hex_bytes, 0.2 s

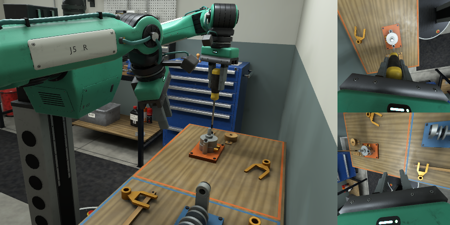R -1 202 561, 27 91 32, -17 38 -91, 32. L 160 172 804, 0 100 1, -70 -1 71, 29. Base. Camera 398, 1 32 95, 100 -4 0

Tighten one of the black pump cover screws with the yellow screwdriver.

8008008008068067FDB5B7F380A802800800800FFF800800800
